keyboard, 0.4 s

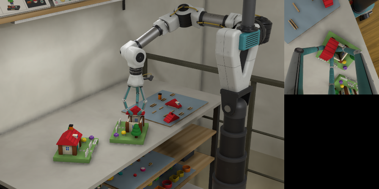R -31 904 2026, -1 100 -1, -14 -1 -99, 35, tips 0 -33 199, 15 10 198, -17 10 198. Base. Camera 1001, 0 37 93, 100 0 0

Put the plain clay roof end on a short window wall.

> d4 f2 s3 i1 x15
